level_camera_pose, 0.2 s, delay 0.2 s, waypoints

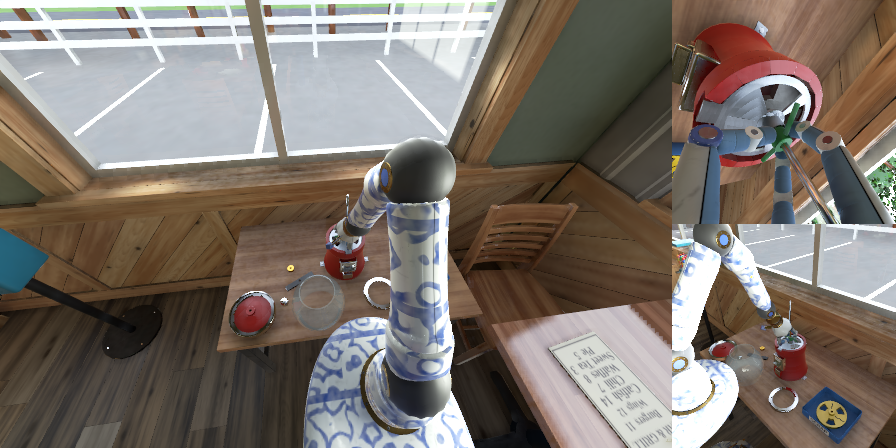R 35 675 548, -11 83 54, -16 -55 82, 13, tips 0 -18 134, 10 4 148, -13 6 149. Base. Head -7 49. Camera 882, 0 75 66, 100 0 0
R509669387489583554484445582013t500500500i500500500m500500500 B500500500 E500500

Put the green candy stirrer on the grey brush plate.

R509669387489583554484445582000t500502499i498500496m501499496 B500500499
